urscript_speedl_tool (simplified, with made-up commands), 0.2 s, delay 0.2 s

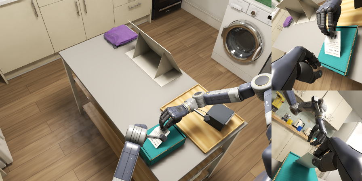R 137 966 582, -61 69 -39, -60 -72 -33, 0, tips 15 41 124, 21 52 126, 5 53 124, -12 48 121, -28 50 109. L 23 945 497, -1 99 -10, -11 -10 -99, 10, tips 15 -34 124, 21 -59 125, 4 -59 125, -13 -60 122, -28 -62 109. Base. Camera 1111, 0 76 65, 100 0 0

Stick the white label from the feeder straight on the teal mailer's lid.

right: speedl(in_tool([-0.004, -0.042, 0.004, 0.00, 0.00, 0.00]), a=5)
right: rq_move(255)
right: set_thumb([0.000, 0.000, 0.000])
right: set_index([0.000, 0.000, 0.000])
right: set_middle([0.000, 0.000, 0.000])
right: set_ring([0.000, 0.000, 0.000])
right: set_little([0.000, 0.000, 0.000])
left: speedl(in_tool([0.064, -0.063, 0.067, 0.00, 0.00, 0.00]), a=5)
left: rq_move(231)
left: set_thumb([0.000, 0.000, 0.000])
left: set_index([0.000, 0.000, 0.000])
left: set_middle([0.000, 0.000, 0.000])
left: set_ring([0.000, 0.000, 0.000])
left: set_little([0.000, 0.000, 0.000])
set_base([0.000, 0.000, 0.00])
